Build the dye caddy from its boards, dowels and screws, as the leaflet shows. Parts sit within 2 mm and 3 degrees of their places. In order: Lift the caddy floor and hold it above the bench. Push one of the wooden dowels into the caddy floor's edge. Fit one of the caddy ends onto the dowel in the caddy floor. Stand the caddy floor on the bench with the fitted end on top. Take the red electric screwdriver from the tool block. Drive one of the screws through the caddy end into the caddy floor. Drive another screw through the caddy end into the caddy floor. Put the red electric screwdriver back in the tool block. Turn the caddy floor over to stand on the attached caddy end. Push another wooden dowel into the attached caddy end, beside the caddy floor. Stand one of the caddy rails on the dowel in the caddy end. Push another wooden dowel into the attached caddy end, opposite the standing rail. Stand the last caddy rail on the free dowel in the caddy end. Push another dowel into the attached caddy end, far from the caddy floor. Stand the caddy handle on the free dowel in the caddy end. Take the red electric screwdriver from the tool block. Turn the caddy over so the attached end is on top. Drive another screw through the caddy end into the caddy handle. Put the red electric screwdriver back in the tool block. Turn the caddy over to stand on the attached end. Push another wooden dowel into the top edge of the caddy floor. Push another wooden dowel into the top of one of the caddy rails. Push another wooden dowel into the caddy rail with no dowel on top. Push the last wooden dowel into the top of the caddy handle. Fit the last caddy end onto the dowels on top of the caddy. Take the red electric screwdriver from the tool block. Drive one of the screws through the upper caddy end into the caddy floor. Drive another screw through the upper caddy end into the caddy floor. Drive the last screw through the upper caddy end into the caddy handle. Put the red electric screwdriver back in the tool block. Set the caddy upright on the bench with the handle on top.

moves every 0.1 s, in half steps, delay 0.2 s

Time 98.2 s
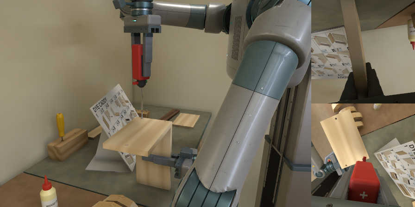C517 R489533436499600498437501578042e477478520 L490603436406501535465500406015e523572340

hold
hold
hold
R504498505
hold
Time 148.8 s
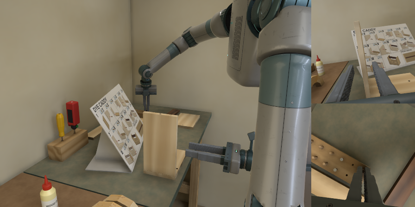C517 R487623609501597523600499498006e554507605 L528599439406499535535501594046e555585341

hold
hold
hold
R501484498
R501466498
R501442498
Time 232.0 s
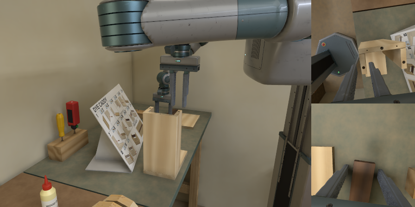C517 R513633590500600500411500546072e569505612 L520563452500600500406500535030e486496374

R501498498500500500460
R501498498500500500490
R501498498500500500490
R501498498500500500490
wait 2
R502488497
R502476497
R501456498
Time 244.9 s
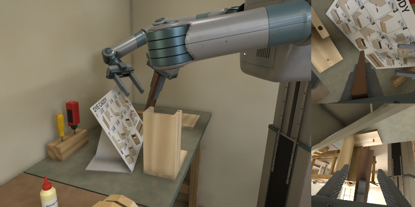C517 R477569515553557438576500565071e511496592 L498569496476593527425465556015e509507392

L538564493473468470500
L529558494476472475500
L521550496482478481500
L514542495488486489500
L508532496494492495500
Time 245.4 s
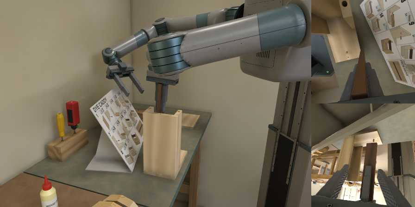C517 R477569515553557438576500565071e511495592 L506584495496600504408495540015e510513406

L505520496
hold
hold
hold
L515498494
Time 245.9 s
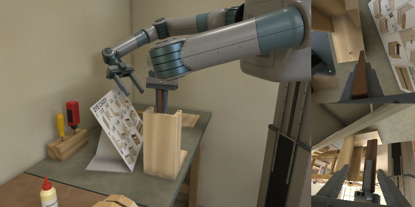C517 R477569515553557438576500565071e511495592 L507590494500600500406500535015e511517410

L527500488
L546502479
L556504475498500499500
L558508476
L549512482
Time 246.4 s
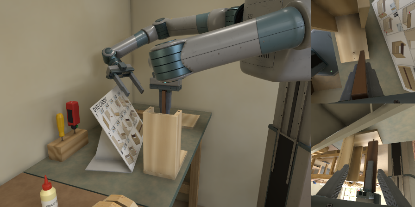C517 R477569515553557438576500565071e511495592 L512590492499600500406499535015e511518408

L531520488
L518524493
L507524498
L504520498
L501516498
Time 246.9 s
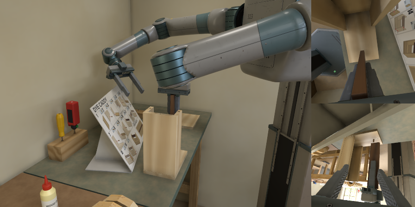C517 R477569515553557438576500565071e511495592 L519595489500600499406500535015e512521406

L501514498
L501508498
hold
hold
L502512497
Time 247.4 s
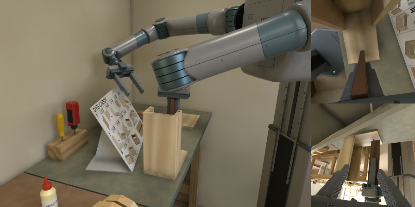C517 R477569515553557438576500565071e511495592 L519598490500600499406500535015e513524406

L502522497
L502532497
L501536498
L501540498
L502540497
L502540497
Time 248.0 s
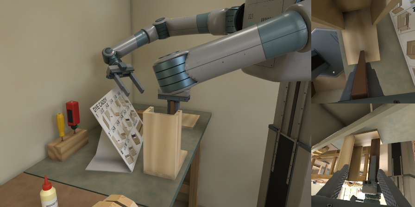C517 R477569515553557438576500565071e511495592 L519601490500600499406500535015e514526406

hold
hold
hold
hold
R497488498500500503500 L502524497
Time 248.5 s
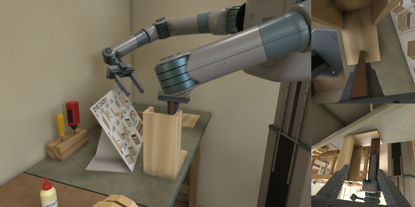C517 R478569515553557438576500565071e511496592 L519602490500600500406500535015e514526406

R492478497504498505500 L502516497
R479468494506496515500 L502506497
R466464492512492524500 L502500497500500500515
R438462486518486533500 L502498497
R412460481522484541490e456450449 L502496497
R386460475526480545500e444442425 L502482497
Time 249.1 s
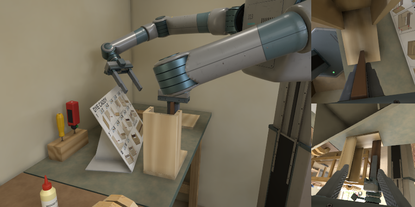C517 R474565515550563441574503567071e511492592 L519602490500600500406500535029e514526405

R369464475528480546500e437446410 L502464497e491474506
R362474474529478544500e433456392 L503436500
R357484478529476544500e435466384 L503408500
R358504476532476544500e438482376 L503388500
R361524479533476542500e443496370 L504376501
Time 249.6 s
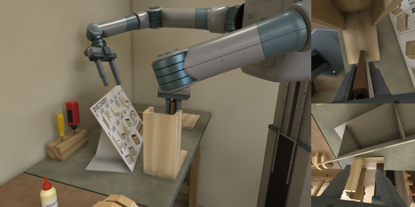C517 R449557510534586461561511578061e500481577 L519597489500600500406500535030e513523405

R370540480534476541500e448510369 L503374500
R379548485534474538500e459518372 L504382498
R398548493530478533500 L502408497
R417544501525482526500 L504438498
R442536507517488518500 L503468500
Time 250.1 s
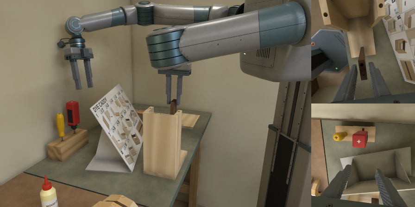C517 R419562506511599488542507590061e488479551 L519571489500600500406500535030e509507406

R461530508510494510500
R482520507
hold
hold
hold
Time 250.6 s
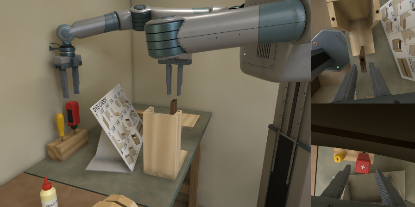C517 R405570507500600500533500594061e485485537 L519563490500600500406500535030e508503406

hold
hold
hold
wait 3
R504516498502500501500
R504536498
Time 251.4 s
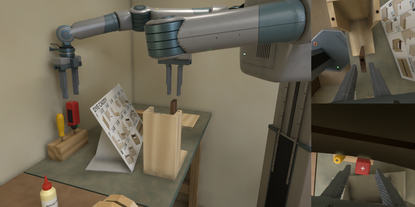C517 R405570507499600500534500594061e485485537 L519563490500600500406500535030e508503406

R504570498 L502500497
R503590500
R504604498
R503600500
R504582498
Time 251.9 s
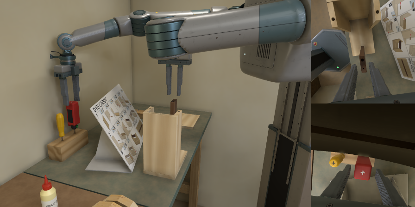C517 R405581507499600501534500594061e484492534 L519563489500600500406500535030e508503406

R506560499
R506540499
R506530499
hold
R506506499
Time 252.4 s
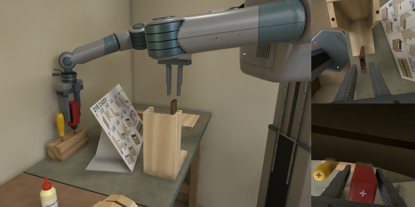C517 R405598507499600501534500594061e485505527 L519563489500600500406500535030e508503406

hold
hold
R508496499499500502460
R508496499499500502460
R507494500500500500460
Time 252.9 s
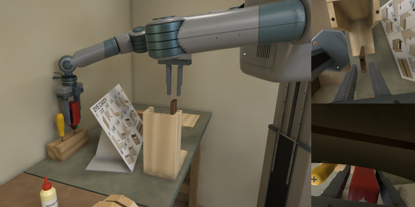C517 R404601507499600501534500594061e485508525 L519564489500600500406500535030e508503406

R506494499502500501490 L503498500
R507494498502500501490
R507494498502500501490
hold
hold
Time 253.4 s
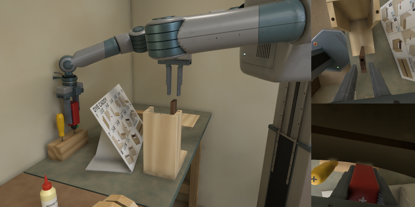C517 R405601507499600501534500594042e485507526 L519564489500600500406500535030e508503406

hold
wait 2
R508494499
R510492500e499494494
hold
hold
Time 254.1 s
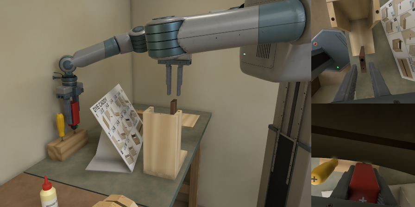C517 R405601507499600501534499594042e485508526 L519563489500600500406500535030e508503406

R508492499500500500500
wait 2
R508482499
R508470499
R508448499
R508432499
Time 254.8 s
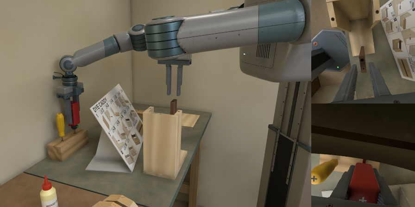C517 R405601507498600501534500594042e485506527 L519564489500600500406500535030e508503406

R508410499
R508396499
R513388500500502500500
R521390506500506500500e503430532 Le501502496
R531392518500518500500e508426549
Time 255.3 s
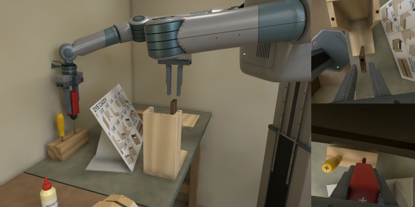C517 R405586507498600501534500594042e485495534 L519563490500600500406500535030e508503406

R541396538498530499500e515424564
R554398568498542499500e529426592
R563398592498550499500e543426610
R573402612498554499500e555432621
R580410620498554499500e562444621
